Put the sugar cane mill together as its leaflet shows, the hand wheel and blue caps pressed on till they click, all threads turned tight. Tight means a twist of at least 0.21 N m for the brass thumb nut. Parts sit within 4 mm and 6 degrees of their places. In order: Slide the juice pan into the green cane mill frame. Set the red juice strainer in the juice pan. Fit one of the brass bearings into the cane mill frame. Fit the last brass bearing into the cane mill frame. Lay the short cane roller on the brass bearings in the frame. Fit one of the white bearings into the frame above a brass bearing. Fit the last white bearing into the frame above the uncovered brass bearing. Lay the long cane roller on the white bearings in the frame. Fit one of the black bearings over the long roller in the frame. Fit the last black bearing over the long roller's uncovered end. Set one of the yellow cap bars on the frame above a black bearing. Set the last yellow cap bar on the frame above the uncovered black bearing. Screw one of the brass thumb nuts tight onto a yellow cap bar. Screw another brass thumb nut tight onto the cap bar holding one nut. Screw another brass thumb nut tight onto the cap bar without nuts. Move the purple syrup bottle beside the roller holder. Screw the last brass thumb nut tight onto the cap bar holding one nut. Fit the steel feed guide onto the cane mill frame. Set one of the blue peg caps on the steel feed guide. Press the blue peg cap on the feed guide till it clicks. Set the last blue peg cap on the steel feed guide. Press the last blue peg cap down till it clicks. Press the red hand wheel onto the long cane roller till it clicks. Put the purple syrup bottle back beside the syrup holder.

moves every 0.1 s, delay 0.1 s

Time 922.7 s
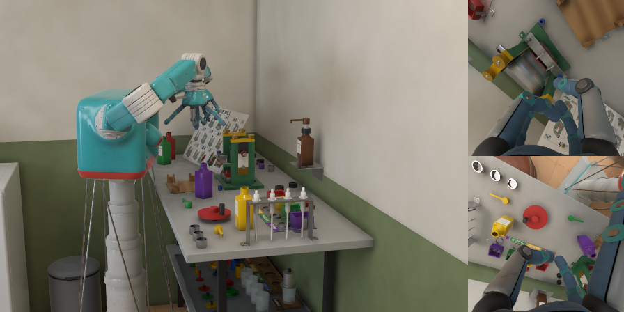C512 R470579750501600502512497599008t500507613i599500606m500528625r403500607e430553692 L479598872533594504407534486033t500523623i485500595m500477623r471500623e468557941

R494487476498500501500 L502547478516543496500
R497493489 L502546477517542496500
R499497497 L502547477518542497500
L502547478519542497500e515520471
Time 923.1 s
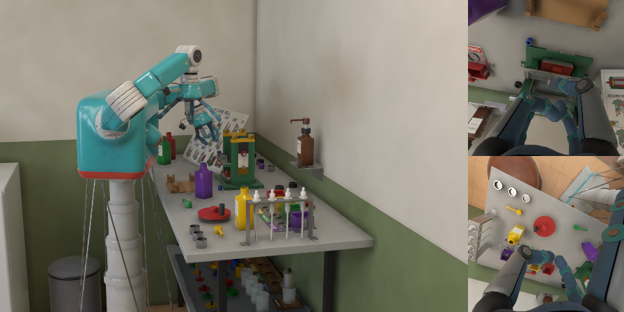C512 R467575741500600500512500599008t500507613i599500606m500528625r403500607e426552690 L481619862540591504421532553033t500523623i485500595m500477623r471500623e477569929

L502546478519541496500
L502546478519540496500
L502542480518537497500
L501531486515528498500
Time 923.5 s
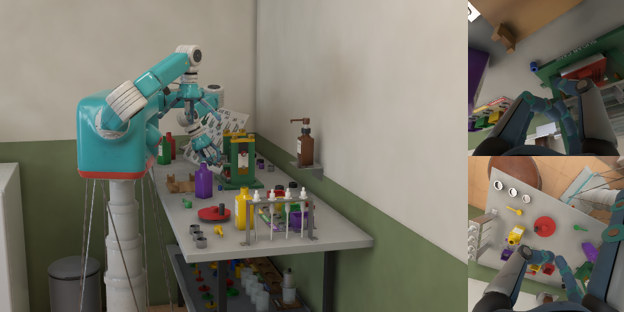C512 R468575741500600500512500599008t500507613i599500606m500528625r403500607e426552690 L483640853547588505468512594033t500523623i485500595m500477623r471500623e482576915

L500520491510519499500
L500509495505509499500
hold
hold
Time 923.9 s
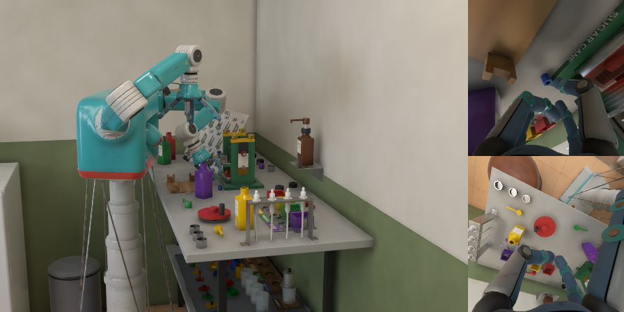C512 R468575741500600500512500599008t500507613i599500606m500528625r403500607e426552690 L483648849550586505491499600033t500523623i485500595m500477623r471500623e483578910

hold
hold
hold
L499499500
hold
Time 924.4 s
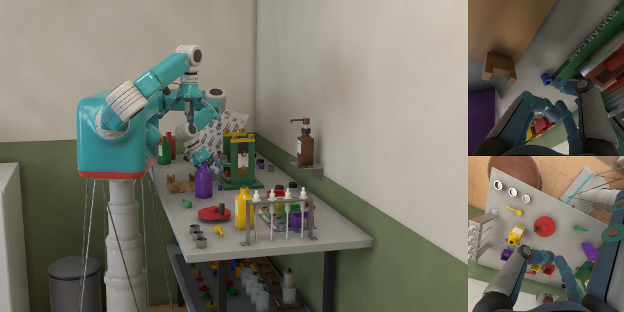C512 R468575741500600500512500599008t500507613i599500606m500528625r403500607e426552690 L483648849550586505491500600033t500523623i485500595m500477623r471500623e483578910

hold
hold
hold
hold
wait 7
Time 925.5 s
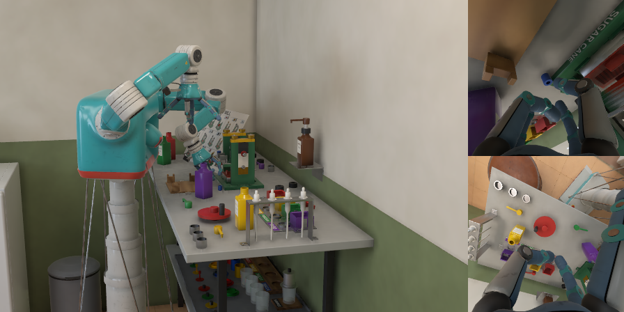C512 R468575741500600500512500599008t500507613i599500606m500528625r403500607e426552690 L483648849550586505491500600033t500523623i485500595m500477623r471500623e483578910

L502501500
L504504500
L507508501
L509510501
L508509501
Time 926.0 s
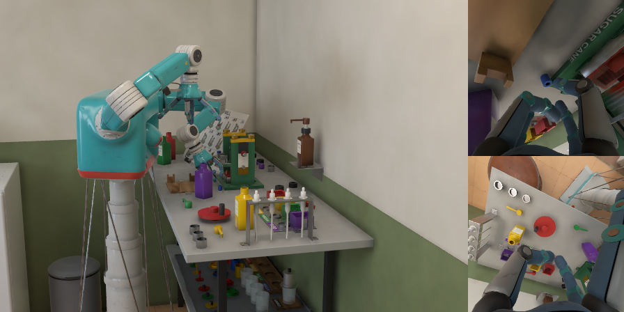C512 R468575741500600500512500599008t500507613i599500606m500528625r403500607e426552690 L486651849550586505491500600033t500523623i485500595m500477623r471500623e483580911

L506506501
L503503500
L500500500
hold
